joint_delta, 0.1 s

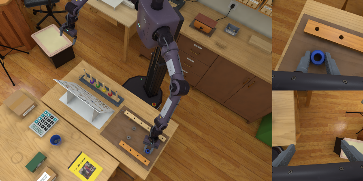R joints 96 45 -108 81 -62 -7 -92, 633 -282 1112, 34 -3 -94, 57 -79 24, 110. L joints 59 80 -127 66 -2 -7 -41, 340 718 887, 35 39 -85, 73 -68 0, 34. Torso joints 923. Base. Camera 641 887 2326, -25 -40 -88, -92 38 9

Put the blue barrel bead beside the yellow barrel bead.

R500501500501500500500500 L523527509528480495475466 B500500500
